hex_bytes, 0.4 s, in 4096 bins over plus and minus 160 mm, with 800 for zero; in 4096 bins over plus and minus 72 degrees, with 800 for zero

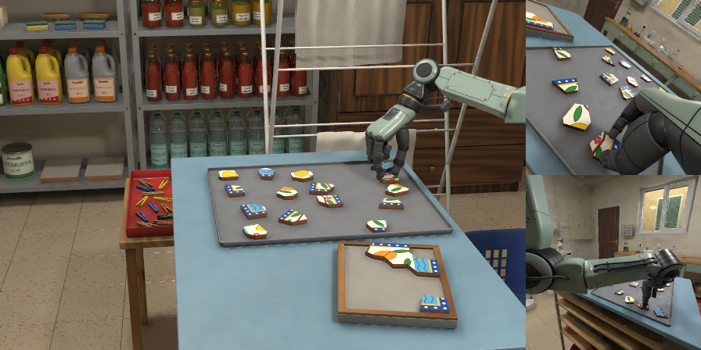R 322 726 1743, 2 100 -8, -92 -1 -39, 11, tips 19 34 149, 21 76 151, 8 52 86, -14 48 76. Base. Camera 758, 0 39 92, 100 -1 0

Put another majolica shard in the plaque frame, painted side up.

8348167108008007F9FFF8008008008008008008018087C48008077D0800800800
